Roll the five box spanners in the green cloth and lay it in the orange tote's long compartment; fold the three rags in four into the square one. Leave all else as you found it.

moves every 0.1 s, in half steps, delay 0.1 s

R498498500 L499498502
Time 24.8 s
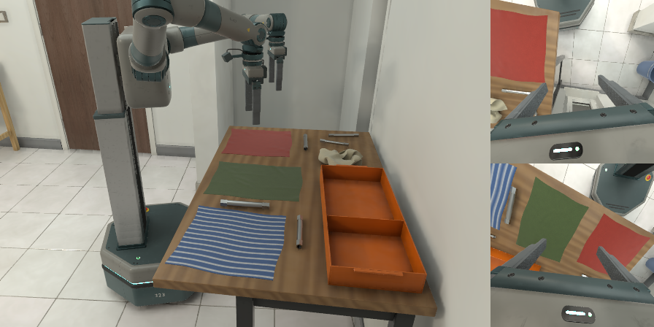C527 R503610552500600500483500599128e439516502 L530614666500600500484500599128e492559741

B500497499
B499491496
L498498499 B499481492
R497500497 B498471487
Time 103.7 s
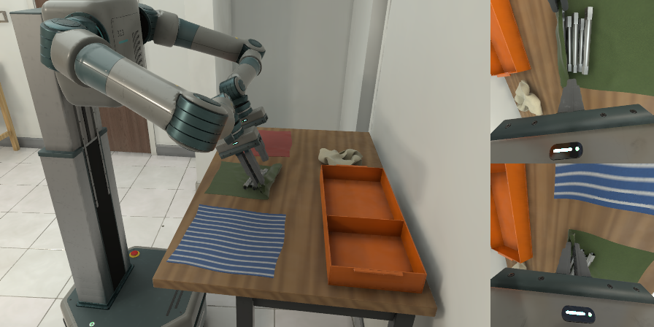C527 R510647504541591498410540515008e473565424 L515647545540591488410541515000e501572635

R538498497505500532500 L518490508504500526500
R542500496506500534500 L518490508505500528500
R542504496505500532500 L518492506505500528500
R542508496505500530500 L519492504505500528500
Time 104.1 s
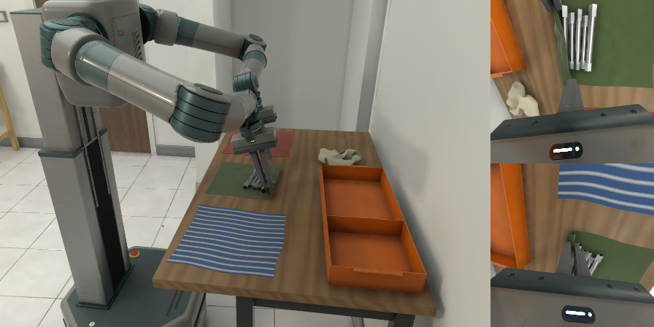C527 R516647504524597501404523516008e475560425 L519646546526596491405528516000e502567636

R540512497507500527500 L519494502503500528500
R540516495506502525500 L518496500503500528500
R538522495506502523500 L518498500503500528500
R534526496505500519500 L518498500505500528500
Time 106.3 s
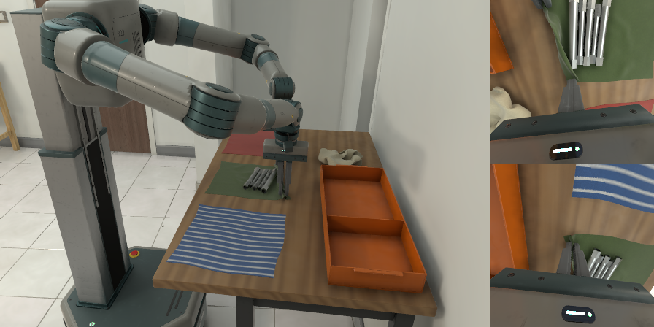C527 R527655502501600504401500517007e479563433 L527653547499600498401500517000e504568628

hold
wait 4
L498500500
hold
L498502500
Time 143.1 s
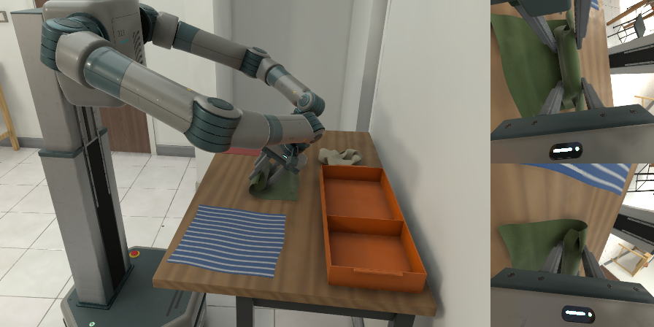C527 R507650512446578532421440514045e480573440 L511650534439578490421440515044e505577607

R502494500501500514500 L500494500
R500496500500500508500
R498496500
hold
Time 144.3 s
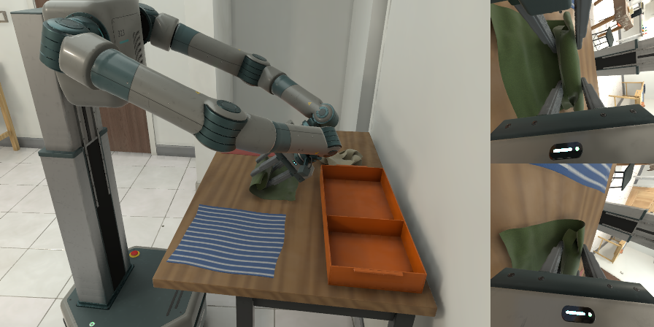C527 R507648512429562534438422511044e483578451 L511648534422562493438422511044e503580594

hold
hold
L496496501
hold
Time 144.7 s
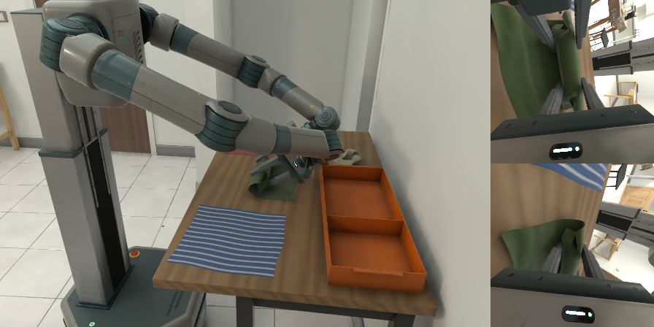C527 R506648512428560535440421511044e483579452 L510648534420560494439421511044e503580592

hold
L494492501500500500510
L492490502500500500518
L493490504498500492500
L495494503498500484500
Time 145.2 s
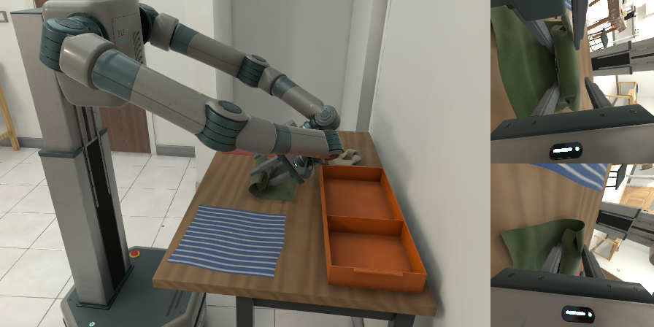C527 R506648512428560534439421512045e483578452 L510647534421561494439422511062e503580594

L500496502495500472500
L504498501494500465500
L506502501492500457500
L504504501491500453500
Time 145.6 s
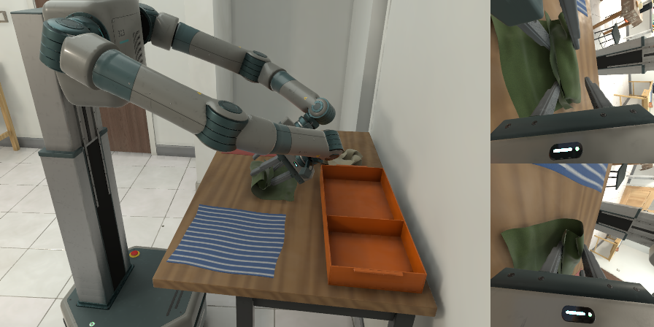C527 R506648512428560534439421512044e483578452 L511647534432573492427433513062e505577605

L504506499490498451500
L502506500488498451500
L502508500488500451500
L500508500488500451500e497478564
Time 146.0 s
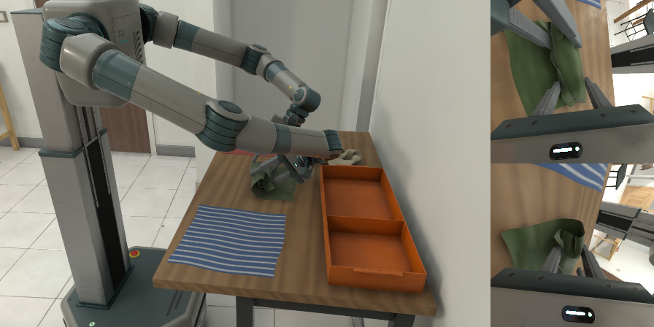C527 R506648512428560535440421512044e483578452 L511649534454588488412456516062e505573617

Re507494511 L500510500490500449500
R498496500 L500510500490500449500
L502510500490500451500
L504508499490500451500
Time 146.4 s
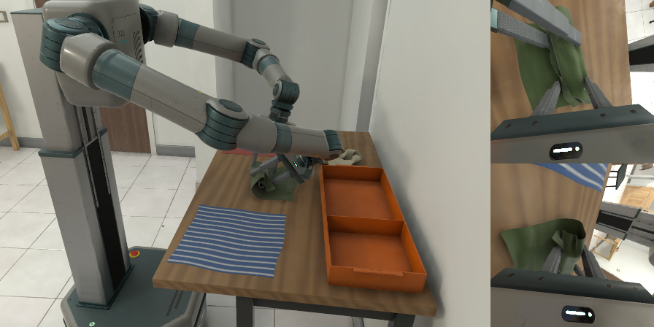C527 R506648513428560535439421512044e483577452 L512651534480596483403483518063e504570626

L508506498490500451500
L508506498490500449500
L510504498490500449500
L506500499490500451500
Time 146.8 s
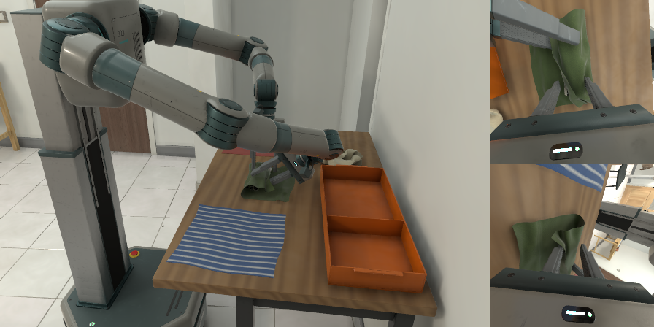C527 R506648513428560535440421511040e483577452 L513651534505597478402510518062e503570632

L498500500500500502500
hold
hold
hold
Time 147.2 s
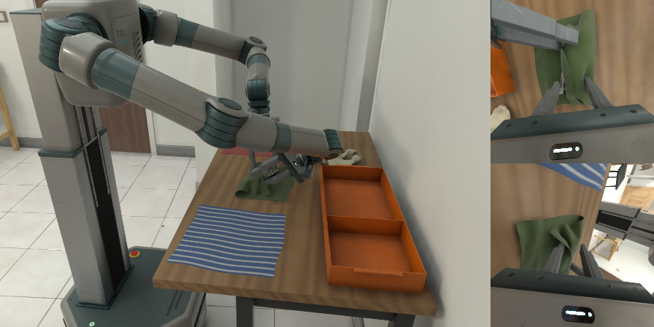C527 R506648513428560535440421511040e483578453 L513652534505597478402509518062e503570632

hold
hold
hold
hold
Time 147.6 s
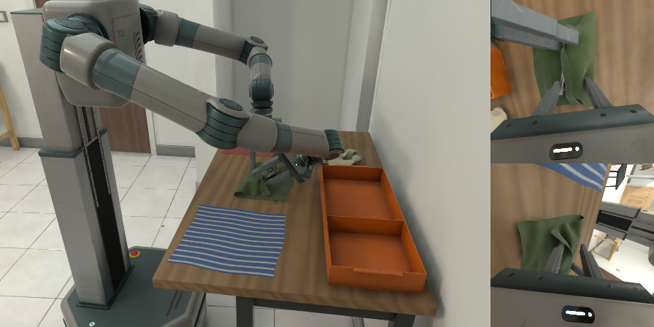C527 R506648513428560535440421511040e483577452 L513652534504597478402509518062e503570632

hold
R501498498
R507496496500500500492
R511498495
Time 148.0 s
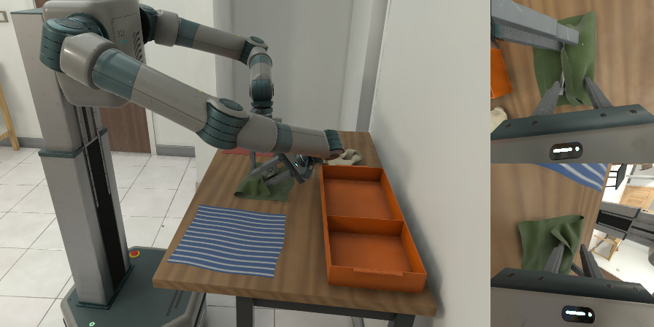C527 R507648512428560535440421511032e484577453 L513652534504597478402509518062e503570632

R511502495500500500491
R510506498
R508510498500500500491
R508510498
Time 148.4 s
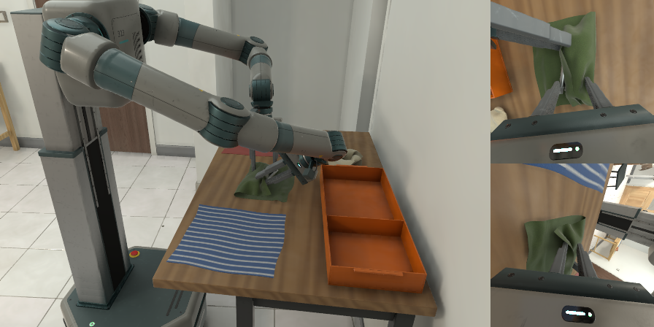C527 R509649512428560535440421511014e484578456 L513652534504597478402509518062e503570632

R506510499
R503506497
hold
hold
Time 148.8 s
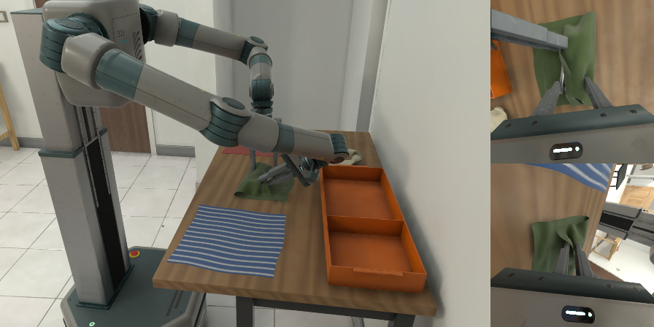C527 R510650511428560535440421511014e485579458 L513652534504597478402509518062e503570632

R496498501500500498493
R498498500500500498493
R498500500500500500495
R498500500500500500500
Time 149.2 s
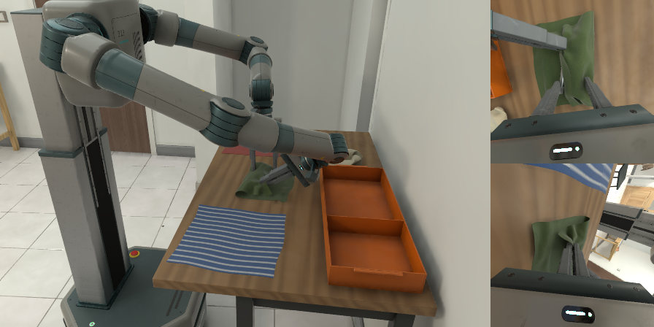C527 R510650511428560535439421511002e485578458 L513652534504597478402509518062e503570632

hold
hold
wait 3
R500492498 L498492500
R503488497 L498486500
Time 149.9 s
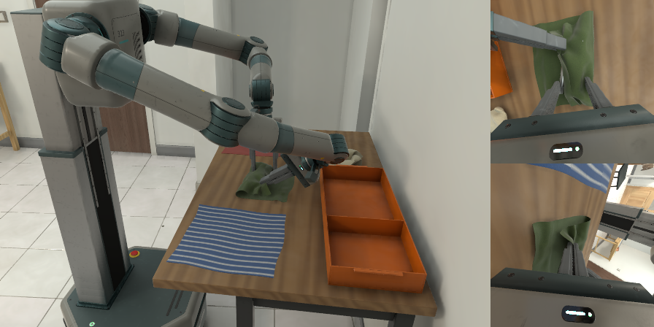C527 R510651512428560535440421511002e485579459 L513652534504597478402509518062e503570632

R510482498499500496500 L498476500500500498500
R514482497500500492500 L498470500499500496500
R516482496500500490500 L498466500500500498500
R515484494499500488500 L498464500
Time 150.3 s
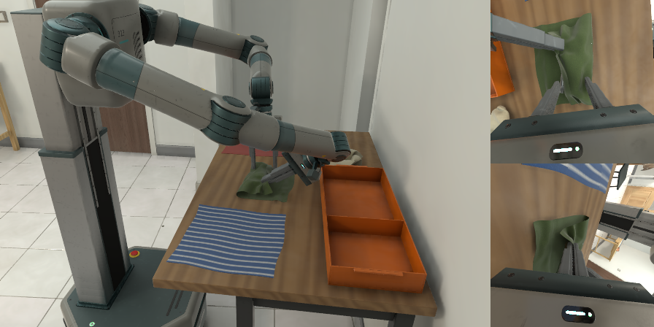C527 R512649511429562534438422512002e485577458 L513648534505597478402510518062e503568632

R514488497497500488500 L496466501501500506500
R514488497497500488500 L496470501502500508500
R514490497497500488500 L497476503503500512500
R514488497500500490500 L497478503503500512500
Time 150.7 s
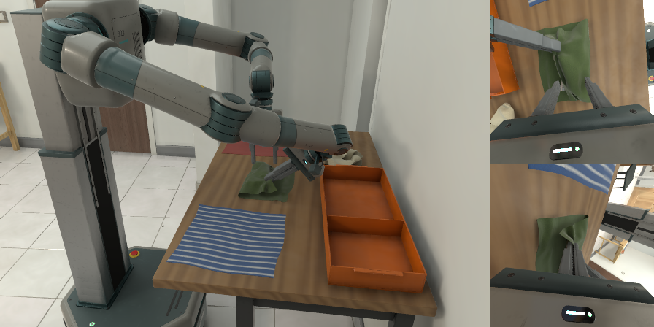C527 R515647511433566534433427512002e485574455 L513644534503598478402507518062e504565632

R512490497500500490500 L497482503502500510500
R507492496 L497486503502500508500
R503494497
hold
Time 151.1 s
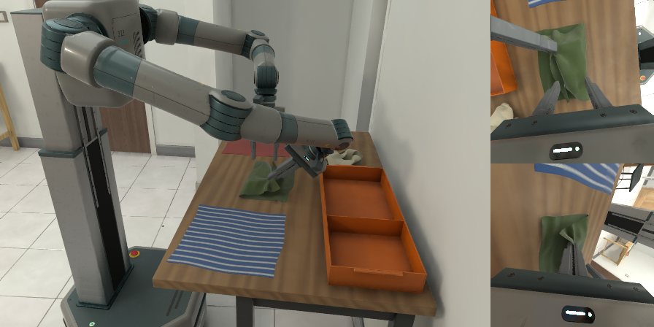C527 R517646510436570533430430513002e485573454 L513641535498598479402502518062e505564632

R498498500500500498500
R498498500
hold
hold
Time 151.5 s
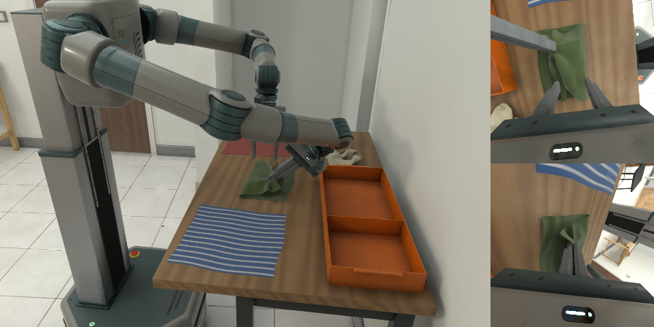C527 R517646510437570533429430513002e485572453 L513641535497598480402501518062e505563632

hold
R504502499
R512508499
R514514499
R512520499
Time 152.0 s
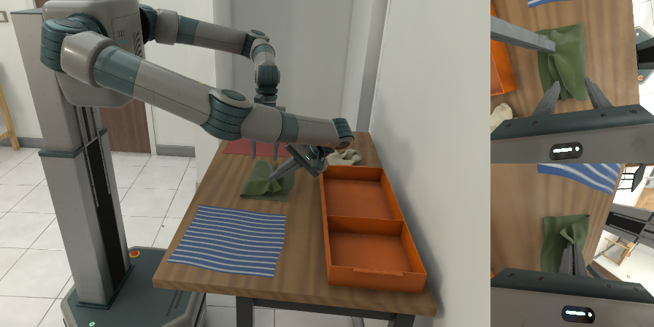C527 R519647510437570533429430513002e486573456 L513641535497598480402501518062e505563632

R508524498
R504524499500500498512
R500518500
hold
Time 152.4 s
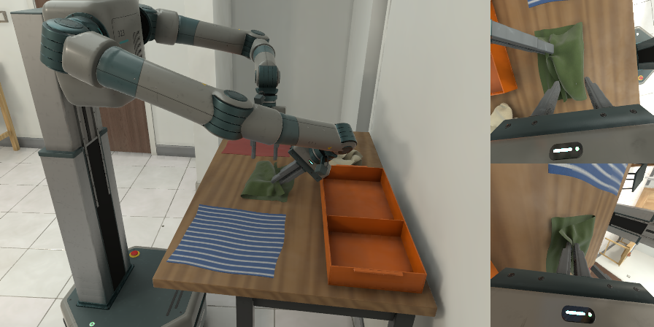C527 R520650510437570533429430513014e486575460 L513641535497598480402501518062e505563632

R498502499500500500500
hold
hold
R496498501
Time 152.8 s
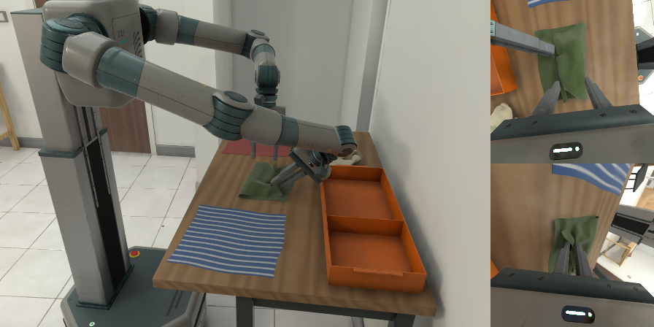C527 R521651509437570533429430513014e486575461 L513641535497598480402501518062e505563632

hold
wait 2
R509484494 L498498499500500500534
R520470489500500498500
R523456486497500488500e509462486
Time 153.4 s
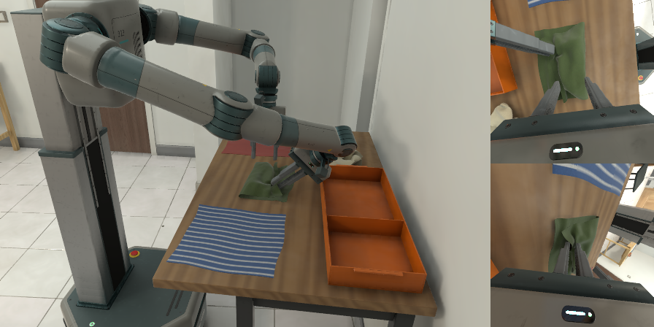C527 R521651509437570533429430513014e487575462 L513641535497598480402501518083e505563632

R514450489495500479500e502448438 L496500499
R498454490493500469500
R485460495492500465526 L495502497
R477468499491500463500 L495500497
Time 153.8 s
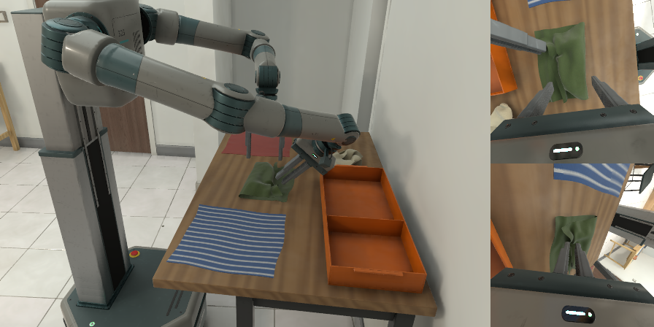C527 R524644508445578531422439514014e486566449 L513641535497598480402501518096e505564632

R474470504491500463540
R470476505493500463530 L496500499
R468480505493500463530
R467488508494500465500 L496502499
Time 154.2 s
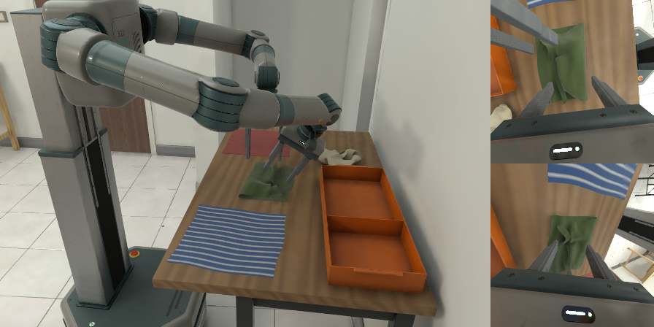C527 R520640508462589526411457517084e481560435 L512641534497598480402501518096e505564632

R465494510496500464500 L496500499500500502500
R462502513496500464500e477480454 L496502499
R458508514495500462500e478484458 L498500499
R456512515495500462500e479488464 L498500499
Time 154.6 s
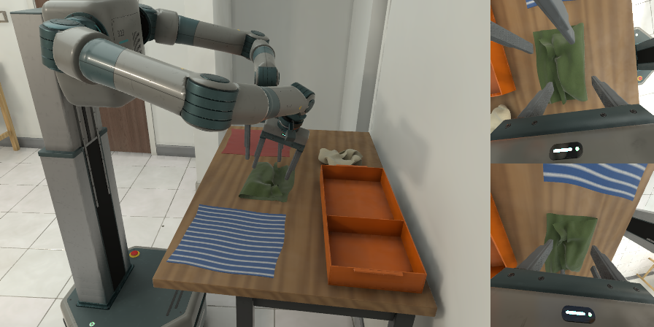C527 R515640509481595523405476518096e477556426 L512642534496598480402500518096e505564631

R456514515496500464500e480498470 L498500499
R462512513497500470500e484502477
R470508511498500476500e491502488 L496500499
R481504509
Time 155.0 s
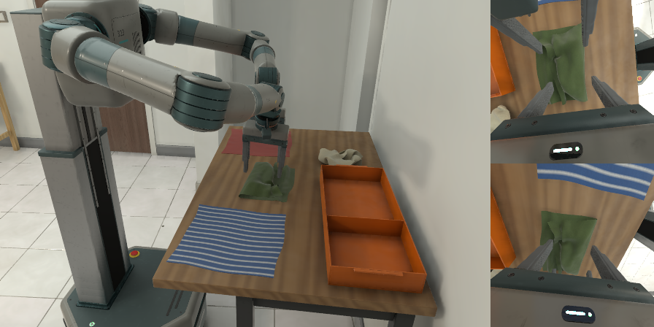C527 R509642511500598521402496519096e475555422 L512642534496598480402500518096e505564631

hold
hold
R496498501
hold
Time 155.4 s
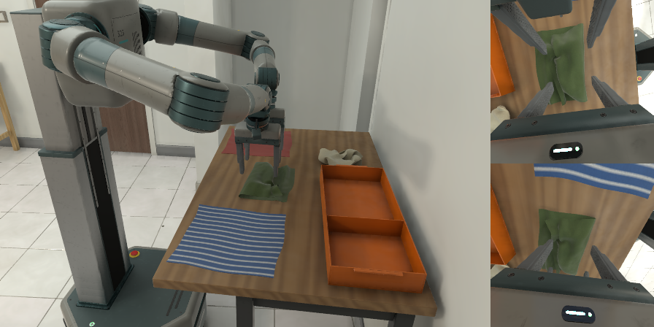C527 R508642512504598520402500519096e474555422 L512642534496598480402500518096e505564631

hold
R510498498498500500460 L514498505502500500460
R525498494494500501460 L531498511504500499460
R547498491492502502460 L554498518508500498460
R561498488488504503473 L567498523510500498461
